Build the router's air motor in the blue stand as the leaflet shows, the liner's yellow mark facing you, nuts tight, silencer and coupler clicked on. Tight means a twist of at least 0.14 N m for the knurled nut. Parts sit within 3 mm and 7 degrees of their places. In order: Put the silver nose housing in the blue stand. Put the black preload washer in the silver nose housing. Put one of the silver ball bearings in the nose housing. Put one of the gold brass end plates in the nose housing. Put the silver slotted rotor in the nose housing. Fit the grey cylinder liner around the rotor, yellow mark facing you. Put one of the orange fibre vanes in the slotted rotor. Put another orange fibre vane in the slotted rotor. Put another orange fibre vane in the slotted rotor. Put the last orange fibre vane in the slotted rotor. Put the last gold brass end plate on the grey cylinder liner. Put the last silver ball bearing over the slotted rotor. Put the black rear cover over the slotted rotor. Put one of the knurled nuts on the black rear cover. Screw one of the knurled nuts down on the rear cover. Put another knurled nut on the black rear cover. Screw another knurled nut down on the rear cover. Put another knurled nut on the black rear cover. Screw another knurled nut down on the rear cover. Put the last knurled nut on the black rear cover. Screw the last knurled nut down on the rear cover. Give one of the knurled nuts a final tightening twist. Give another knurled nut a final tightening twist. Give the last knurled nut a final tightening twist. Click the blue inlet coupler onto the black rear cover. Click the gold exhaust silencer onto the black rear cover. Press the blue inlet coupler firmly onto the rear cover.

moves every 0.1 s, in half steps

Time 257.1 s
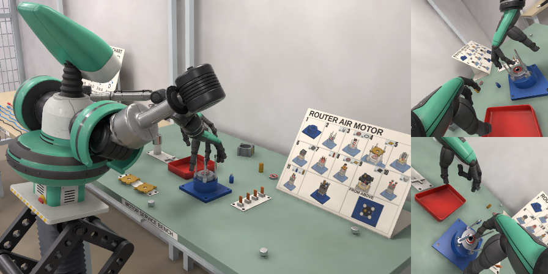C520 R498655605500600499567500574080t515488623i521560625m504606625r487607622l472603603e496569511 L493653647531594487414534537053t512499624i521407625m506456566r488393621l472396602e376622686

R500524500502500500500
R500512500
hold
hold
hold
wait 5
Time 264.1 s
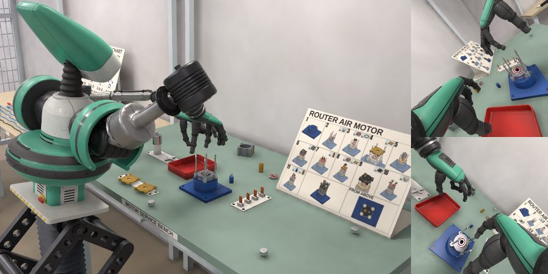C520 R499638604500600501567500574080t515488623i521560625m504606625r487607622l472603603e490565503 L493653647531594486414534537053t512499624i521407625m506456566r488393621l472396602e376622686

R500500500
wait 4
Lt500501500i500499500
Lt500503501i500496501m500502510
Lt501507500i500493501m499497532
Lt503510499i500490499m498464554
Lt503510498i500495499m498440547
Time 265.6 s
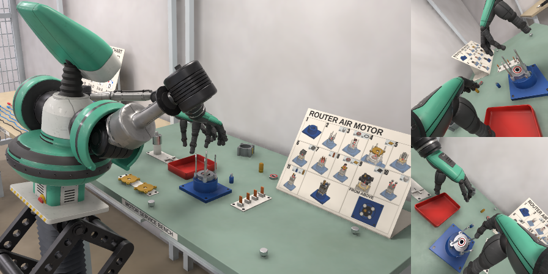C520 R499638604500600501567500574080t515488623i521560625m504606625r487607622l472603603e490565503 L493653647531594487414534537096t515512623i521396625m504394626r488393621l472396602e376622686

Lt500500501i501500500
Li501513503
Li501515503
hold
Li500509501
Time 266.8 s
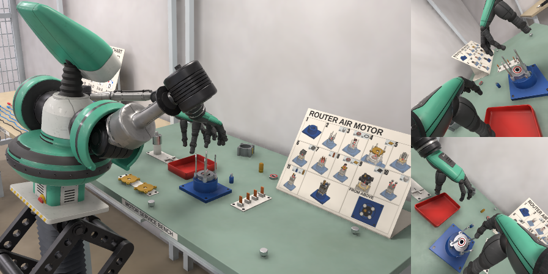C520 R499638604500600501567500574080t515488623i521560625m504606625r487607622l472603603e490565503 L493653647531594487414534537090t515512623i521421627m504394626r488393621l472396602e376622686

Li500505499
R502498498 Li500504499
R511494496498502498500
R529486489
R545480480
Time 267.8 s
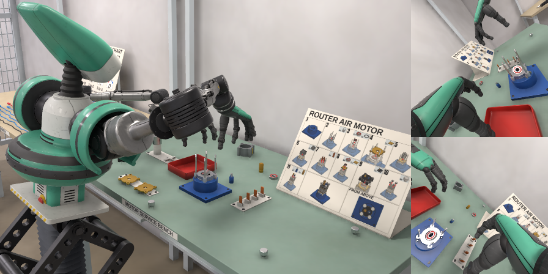C520 R523629590500600500565500576080t515488623i521560625m504606625r487607622l472603603e488576489 L493652647531594486414534537088t515512623i521426626m504394626r488393621l472396602e376622686

R571490440501484506500e500566459
R562502445503478507500e503574466
R553512455507472507500e507576477
R545520468511464508500e511576488
R534526482513458505500e516582499
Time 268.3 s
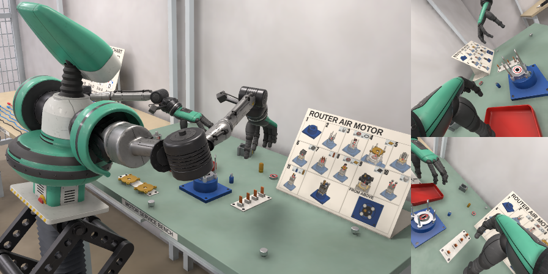C520 R538632578492599507544497590080t515488623i521560625m504606625r487607622l472603603e490597481 L493653647531594486414534537088t515512623i521426626m504394626r488393621l472396602e376622686

R525530499516456501500e522578510
R515532515518452499500e522572521
R509534526519452498500e526566532
R505524538522454492500e524558535
R500520543522456492500e523546539
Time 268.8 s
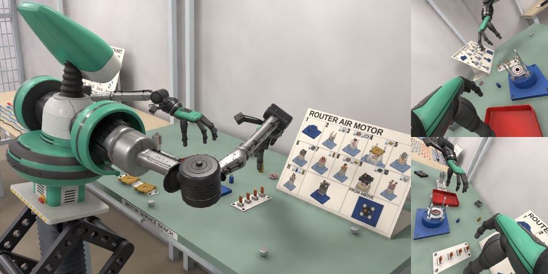C520 R541640585490597521501478598080t515488623i521560625m504606625r487607622l472603603e496616488 L493652647531594487414534537088t515512623i521426626m504394626r488393621l472396602e376622686

R496516542520462492500e521534539
R494510540518468491500e518526534
R493508535514474492500e515520529
R495504527512480492500e510510520
R497502516507488495500
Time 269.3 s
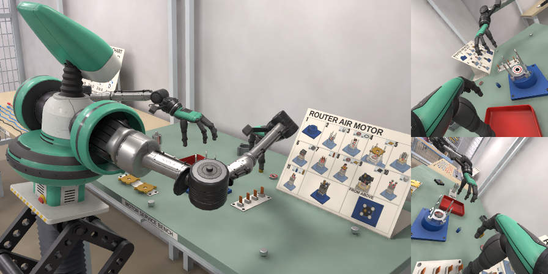C520 R540642595490594532474466591080t515488623i521560625m504606625r487607622l472603603e501623497 L493653647531594486414534537088t515512623i521426626m504394626r488393621l472396602e376622686

R499500506
hold
hold
R500520502502500500500 L503482486502504502500
R499540504 L506462467503510507500
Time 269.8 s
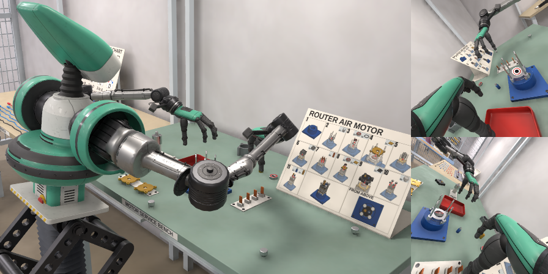C520 R540645596490594533473466590080t515488623i521560625m504606625r487607622l472603603e501624497 L493650645530594487414533539088t515512623i521426626m504394626r488393621l472396602e377621686

R500544502 L514450440508518514500
R502534500 L520448416512526521500e585456482
R502520500 L524452399515534525500e606448468
L525460391517536526500e613448451
L522472394516530521500
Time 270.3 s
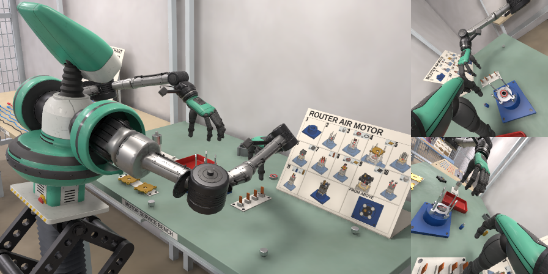C520 R540651596490594533473465590080t515488623i521560625m504606625r487607622l472603603e500626497 L498638621507600494424509565088t515512623i521426626m504393626r488393621l472396602e401610679

L517484410513524515500
L510510439508516510500
L504528468503508505500
L502522488
hold
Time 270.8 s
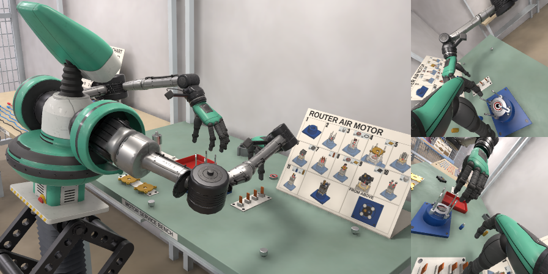C520 R540652596490594533473465590080t515488623i521560625m504606625r487607622l472603603e500626497 L500641609500600500431500572088t515512623i521426626m504393626r488393621l472396602e413608670

L500500500
hold
hold
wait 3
L498516500
L498534500
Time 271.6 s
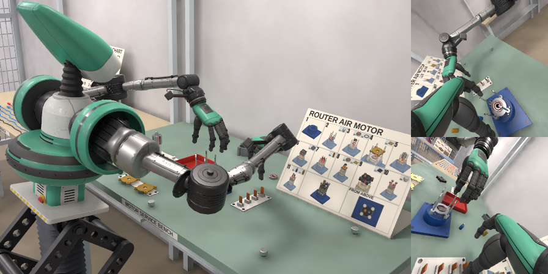C520 R540651596490594533473465590080t515488623i521560625m504606625r487607622l472603603e500626497 L500643609500600500431500572088t515512623i521426626m504393626r488393621l472396602e413609671

L498544502
L497546504e495514505
L500544502
L500542502
L498534502
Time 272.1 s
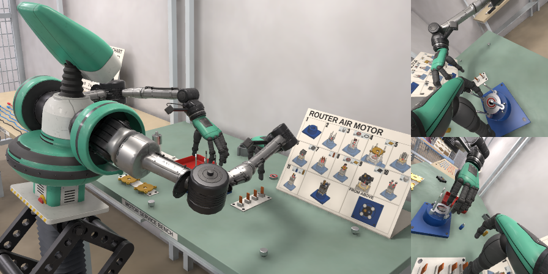C520 R540651596490594533473465590080t515488623i521560625m504606625r487607622l472603603e500626497 L499655610500600500431500572088t515512623i521426626m504393626r488393621l472396602e412614671

L498526502
L498512500
L500504500502500500500
hold
hold
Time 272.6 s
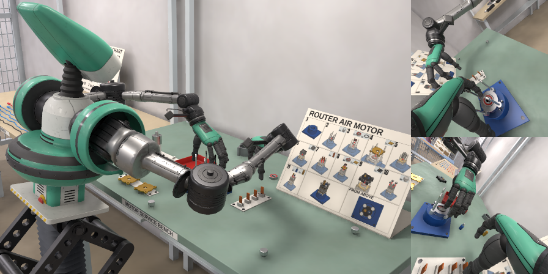C520 R540651596490594533473465590080t515488623i521560625m504606625r487607622l472603603e500626497 L499659610500600500431500572088t515512623i521426626m504393626r488393621l472396602e412615671

hold
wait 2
L498504498
L496508497
L498508498
L500506500
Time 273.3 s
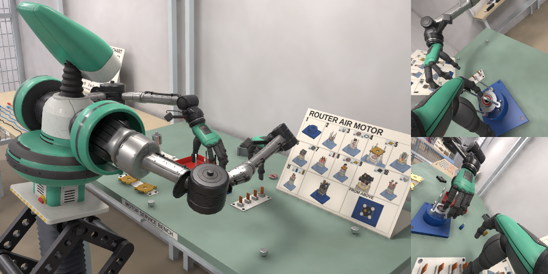C520 R540651596490594533473465590080t515488623i521560625m504606625r487607622l472603603e500626497 L499660610500600500431500572088t515512623i521426626m504393626r488393621l472396602e412616671

L500504500
L500504500
L500504500
Li500501499
L500502500i499501499
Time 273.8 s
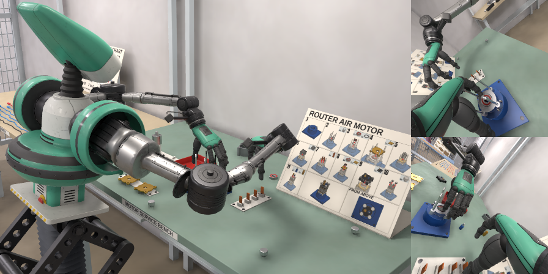C520 R540651596490594533473465590080t515488623i521560625m504606625r487607622l472603603e500626497 L499661610500600500431500572088t515512623i521426625m504393626r488393621l472396602e412616671

Li499502499
Li499502499
L498500500i500502500
hold
Li502501502
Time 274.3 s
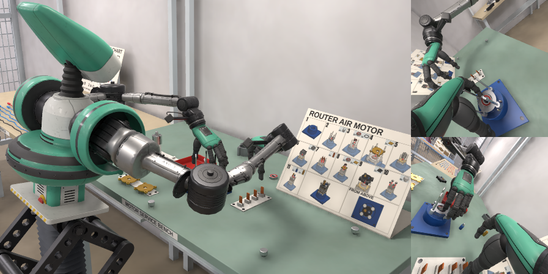C520 R540651596490594533473465590080t515488623i521560625m504606625r487607622l472603603e500626497 L499661610500600500431500572087t515512623i520427625m504393626r488393621l472396602e412617671

L500502500i502501502
L500504500i502500502
L500506498i501501500
Li500501499
L500502500i498497499
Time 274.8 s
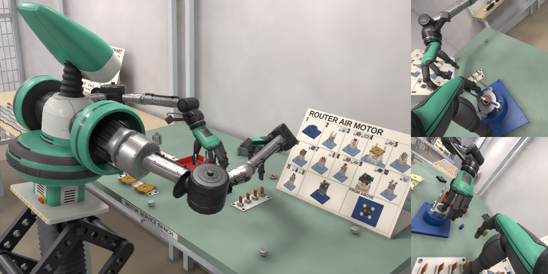C520 R540651596490594533473465590080t515488623i521560625m504606625r487607622l472603603e500626497 L499662609500600500431500572088t515512623i522425626m504393626r488393621l472396602e412617671

Li497496498
Li496496498
Li499502499
Li501504500
Li502504501
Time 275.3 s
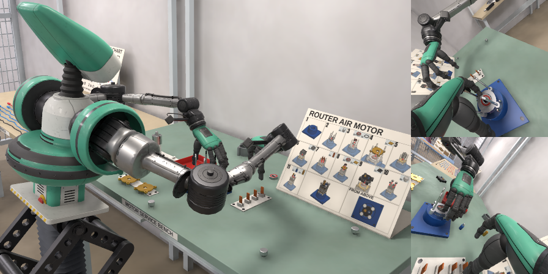C520 R540651596490594533473465590080t515488623i521560625m504606625r487607622l472603603e500626497 L499662609500600500431500572088t515512623i520425625m504393626r488393621l472396602e412617671

hold
Li501502501
Li501503500
L500494502i501503500
L500488502i501504499
L500486502i500503499
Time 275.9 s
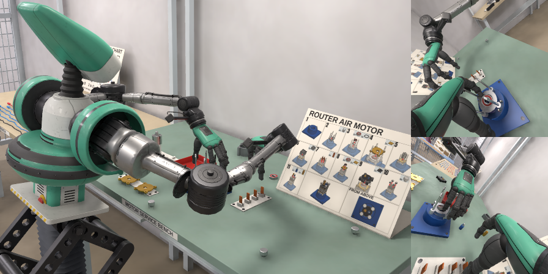C520 R540651596490594533473465590080t515488623i521560625m504606625r487607622l472603603e500626497 L499661610500600500431500572086t515512623i522428625m504393626r488393621l472396602e412617671

L498486502i499501499
L495490505i499498500
L493494507
L495496503i500498501
hold
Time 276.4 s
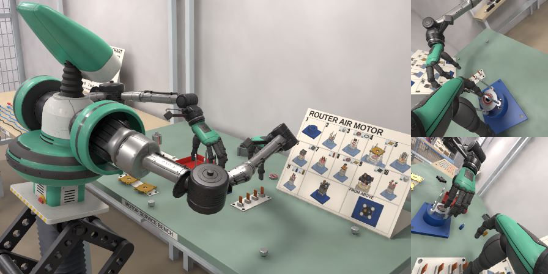C520 R540651596490594533473465590080t515488623i521560625m504606625r487607622l472603603e500626497 L498659611500600500431500572087t515512623i521427625m504393626r488393621l472396602e411616672

hold
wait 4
L498502502
hold
L496502501
L496502501
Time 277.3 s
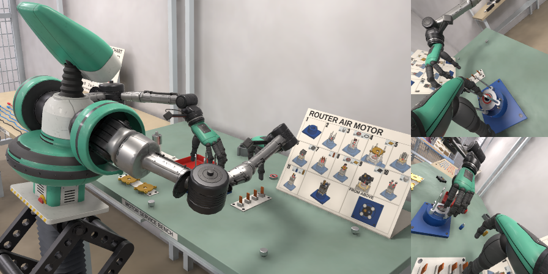C520 R540651596490594533473465590080t515488623i521560625m504606625r487607622l472603603e500626497 L498659611500600500431500572087t515512623i521426626m504393626r488393621l472396602e411616672

L498504502
L500506500
L502506500
L502504500
hold
L500502500i500498499
hold
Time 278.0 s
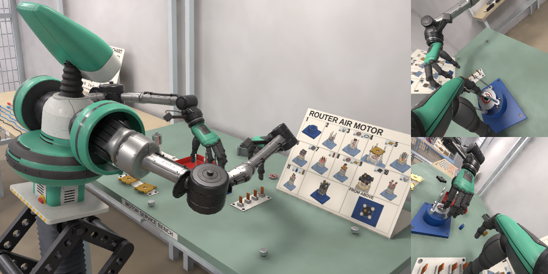C520 R540651596490594533473465590080t515488623i521560625m504606625r487607622l472603603e500626497 L498660611500600500431500572087t515512623i521427625m504393626r488393621l472396602e411617672

Li499497499
Li499497500
Li499497501
Li500499502
L502502500i501501502
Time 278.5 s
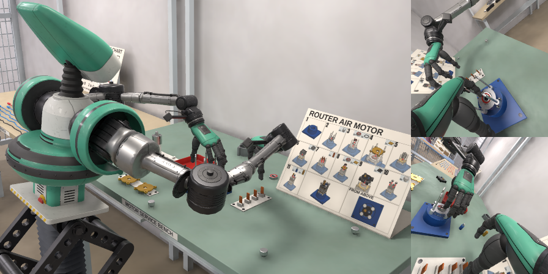C520 R540651596490594533473465590080t515488623i521560625m504606625r487607622l472603603e500626497 L498660611500600500431500572087t515512623i520426625m504393626r488393621l472396602e411617672

L502506500
R500500500 Li501500501
L500510500i501498500
Li501496500
Li500493499
Li500491499
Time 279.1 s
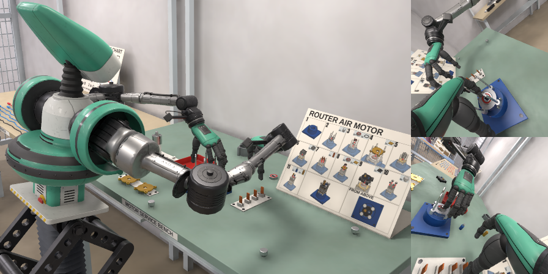C520 R540651596490594533473465590080t515488623i521560625m504606625r487607622l472603603e500626497 L498661611501600500431501572087t515512623i522428625m504393626r488393621l472396602e411617672

Li499490499
Li498490500
Li498492502
Li500501502
Li501507501m500501499
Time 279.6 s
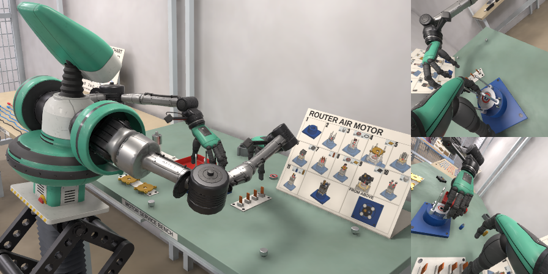C520 R540651596490594533473465590080t515488623i521560625m504606625r487607622l472603603e500626497 L498662611500600500431500572091t515512623i520419626m504393626r488393621l472396602e411617672

Li501508500
L500498498
L502498498m500499500
L504498499
hold
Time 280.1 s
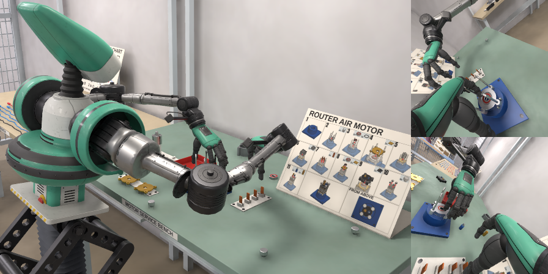C520 R540651596490594533473465590080t515488623i521560625m504606625r487607622l472603603e500626497 L499661611500600500431500572088t515512623i521426626m504394625r488393621l472396602e411617672

hold
hold
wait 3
L500486498
L500470498e502480500
L498454500
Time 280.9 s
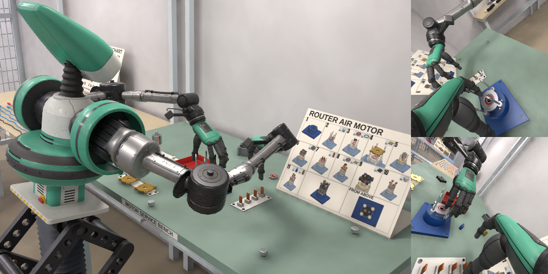C520 R540651596490594533473465590080t515488623i521560625m504606625r487607622l472603603e500626497 L499657610500600500431500572088t515512623i521426626m504393625r488393621l472396602e412615672

L498444500
L500440500
L500442500
L500448500
L500456500
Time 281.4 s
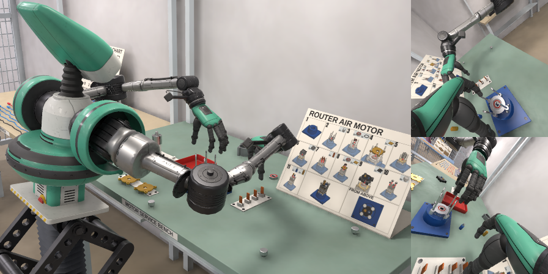C520 R540651596490594533473465590080t515488623i521560625m504606625r487607622l472603603e500626497 L499642611500600500431500572088t515512623i521426626m504393625r488393621l472396602e412609671

L498474500
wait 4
L500500500
hold
L500500500
hold
L500500500
hold
L500500500t500493501i500476499m500508500r500508500l500504502
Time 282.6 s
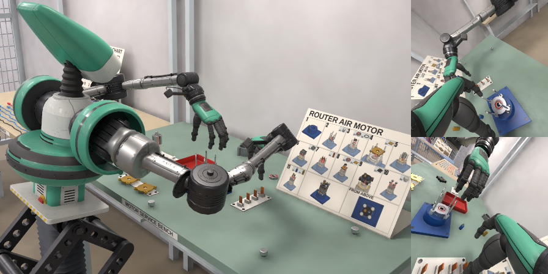C520 R540651596490594533473465590080t515488623i521560625m504606625r487607622l472603603e500626497 L499640611500600500431500572088t515512623i521426626m504393625r488393621l472396602e413607671

Lt500498501i500472500m500503501r500503500l500502501
Lt500502500i500475499m500499501r500498500l500499500
Lm500495500r500495500l500499500
Li500496498l500499500
Ll500499500
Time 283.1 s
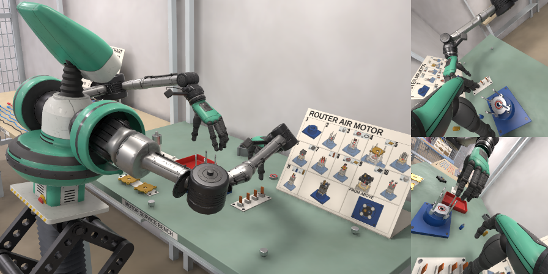C520 R540651596490594533473465590080t515488623i521560625m504606625r487607622l472603603e500626497 L499640611500600500431500572096t515512623i521396625m504394625r488393621l472396603e413608671

hold
hold
hold
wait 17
B499500500
B491500500
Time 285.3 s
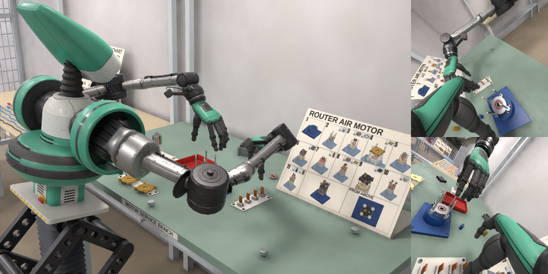C520 R540652596490594533473465590080t515488623i521560625m504606625r487607622l472603603e500626497 L499640611500600500431500572096t515512623i521399626m504393625r488393621l472395602e413608671

B477500500
B463500501
L488492489500500498500 B456499501
B457499501
B467500501
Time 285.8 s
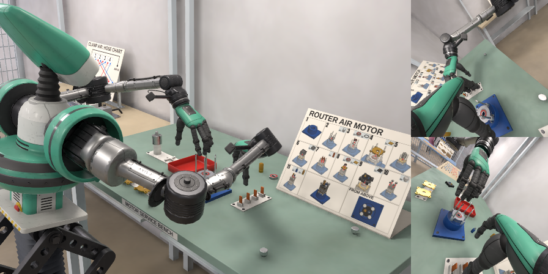C520 R525651583490594533473465590080t515488623i521560625m504606625r487607622l472603603e487626485 L484640597500600500431500572096t515512623i521399626m504393625r488393621l472395602e398608658

B484500500
hold
hold
hold
hold
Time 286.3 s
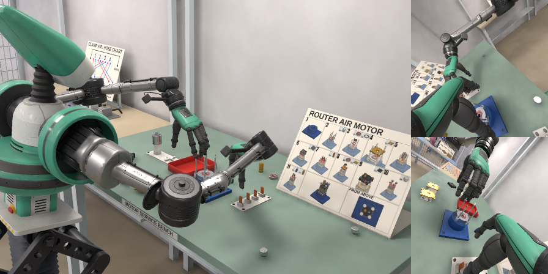C520 R524652582490594533473466590080t515488623i521560625m504606625r487607622l472603603e484626482 L483641596500600500431500572096t515512623i521399626m504393625r488393621l472395602e395608656

hold
hold
hold
hold
hold
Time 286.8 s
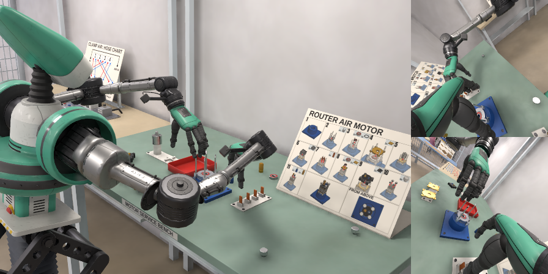C520 R523652581490594533473465590080t515488623i521560625m504606625r487607622l472603603e484626482 L482641596500600500431500572096t515512623i521399626m504393625r488393621l472395602e395608656

hold
hold
hold
R514490513 L482500507500484500500t500490502i500503500m500506500r500506500l500504502
R528480524 L461500511500466500500t500484502i500508500m500511500r500512500l500508504
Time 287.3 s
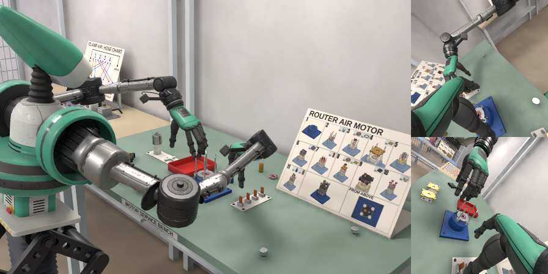C520 R524651582490594533473465590080t515488623i521560625m504606625r487607622l472603603e484626484 L480641596500600500427500569096t515511623i521400626m504395625r488395622l472396602e394607657

R541482539 L448512514500448500500t500485501i500508499m500512500r500512500l500508504
R554490549 L444526516500436500500t500496499m500512500r500511500
R554500549 L448530514500432498500t500498499i501500499m500505500r500505500l501506503
R547506542498502498500 L455532514500430500500t500499500i501500500m500501500r500503500
R533512529 L457532512500428500500t500492500i500504500m500500501e489486504
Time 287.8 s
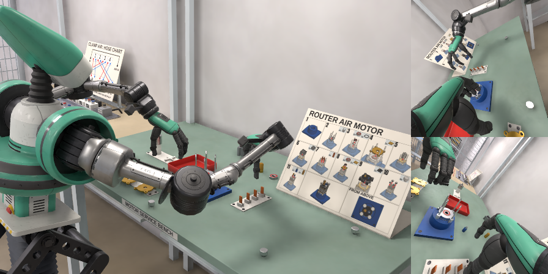C520 R537649594489594533473466590080t515488623i521560625m504606625r487607622l472603603e490630504 L467647600501600500402501518074t515497624i521408625m504409625r488409621l472407608e381604665

R521516516 L457532510500428500500t500499500i500503500m500502500l500501500
R511512508 L459532510500430500500t500497500m500502500l500501500
L459536510500430502500t500503500
L457540510500428502500m500501500
L457544510500430502500e534514480
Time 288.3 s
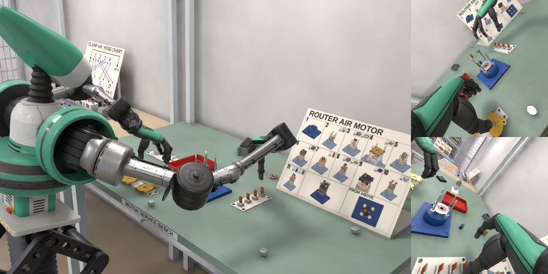C520 R540651596490594532473466590080t515488623i521560625m504606625r487607622l472603603e491630508 L455657603501600499412501453070t515495624i521411625m504410625r488410621l473412610e384605663

L459550510502438502500l499496499e532518482
L464552509502448502500e528526481
L478546506502466502500
L491538502502486502500
L498522500
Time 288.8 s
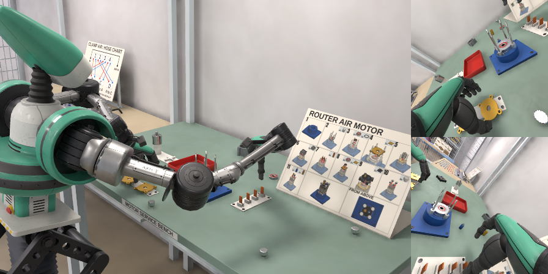C520 R540651596490594533473466590080t515488623i521560625m504606625r487607622l472603603e491630508 L448669605501600500437501422070t515496624i521411625m504411625r488410621l472408608e390611660

hold
hold
hold
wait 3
L500514502
L497530504
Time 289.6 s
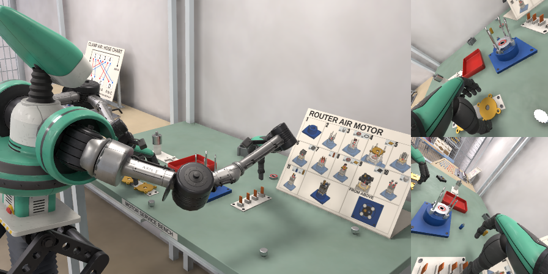C520 R540651596490594533473466590080t515488623i521560625m504606625r487607622l472603603e491630508 L448671606500600500437500423070t515496624i521411625m504411625r488410621l472408608e390612660

L497536504
L500534500
L500528500
L500522500
L500512500
